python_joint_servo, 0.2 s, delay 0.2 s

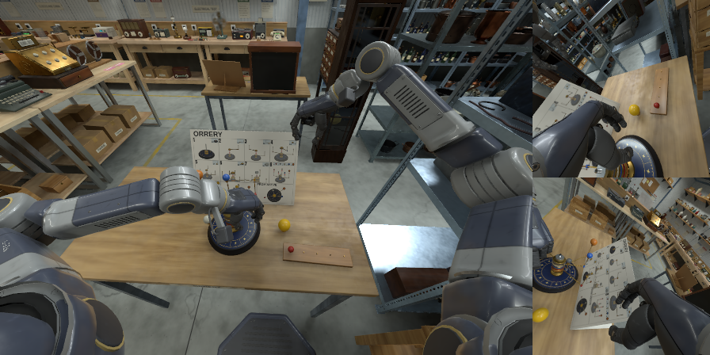R joints 31 95 -67 66 102 -80 -26, 583 -99 1172, 0 0 -100, 45 89 0, 38, tips 15 20 124, 24 73 125, 6 73 125, -10 40 66, -21 39 60. L joints 52 81 -86 128 70 -65 26, 367 66 1031, 0 0 -100, -62 79 0, 34, tips 15 -22 125, 23 -71 125, 6 -71 125, -10 -40 66, -22 -39 59. Torso joints 621. Base. Camera 115 4 1483, 69 3 -73, 4 -100 0
right.servo_j([0.544, 1.665, -1.169, 1.154, 1.779, -1.395, -0.455])
right.gripper.move(0.038)
right.move_thumb(0.015, 0.020, 0.124)
right.move_index(0.024, 0.073, 0.125)
right.move_middle(0.006, 0.073, 0.125)
right.move_ring(-0.010, 0.040, 0.066)
right.move_little(-0.021, 0.039, 0.060)
left.servo_j([0.905, 1.417, -1.503, 2.226, 1.219, -1.129, 0.446])
left.gripper.move(0.034)
left.move_thumb(0.015, -0.022, 0.125)
left.move_index(0.023, -0.071, 0.125)
left.move_middle(0.006, -0.071, 0.125)
left.move_ring(-0.010, -0.040, 0.066)
left.move_little(-0.022, -0.039, 0.059)
torso.move(0.621)
base.move(0.000, 0.000, 0.000)

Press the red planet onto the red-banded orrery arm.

right.servo_j([0.545, 1.666, -1.168, 1.154, 1.779, -1.395, -0.454])
right.move_thumb(0.015, 0.019, 0.124)
left.servo_j([0.564, 1.281, -1.675, 2.118, 0.845, -1.124, 0.730])
left.move_little(-0.021, -0.039, 0.059)
torso.move(0.620)
